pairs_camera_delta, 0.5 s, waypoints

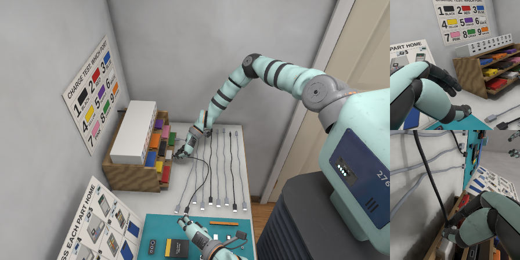R -79 109 1055, -74 45 50, -5 71 -71, 0, tips 14 31 104, 15 46 106, 6 38 54. L -10 283 751, -17 -1 99, 84 52 15, 26, tips 13 -20 104, 18 -58 105, 4 -58 105. Base. Camera 875, 0 -70 -71

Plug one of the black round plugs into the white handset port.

R: position x=-6 y=+0 z=+0 thumb thumb_x=+1 thumb_y=+18 thumb_z=-7 index index_x=+2 index_y=-20 index_z=-9 middle middle_x=+0 middle_y=+0 middle_z=-1 | L: position x=-1 y=+0 z=+0 grip=+1 thumb thumb_x=+0 thumb_y=+0 thumb_z=+0 index index_x=+0 index_y=+0 index_z=+0 middle middle_x=+0 middle_y=+0 middle_z=+0 | base forward=+0 left=+0 turn_left=+0.0
